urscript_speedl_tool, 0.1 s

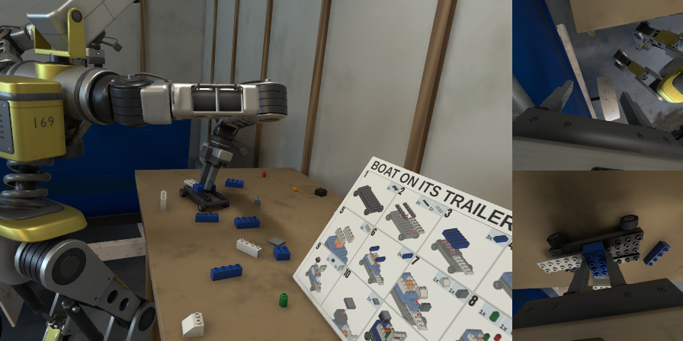R -128 359 1065, -27 95 -19, 58 0 -81, 30. L -537 106 1229, 0 100 0, -3 0 -100, 86. Base. Camera 419, 2 27 96, 100 -9 0

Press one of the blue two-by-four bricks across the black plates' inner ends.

speedl(in_tool([0.000, 0.000, 0.000, 0.00, 0.00, 0.00]), a=5) # right
rq_move(255) # right
speedl(in_tool([0.000, 0.000, 0.000, 0.00, 0.00, 0.00]), a=5) # left
rq_move(55) # left
set_base([0.000, 0.000, 0.00])
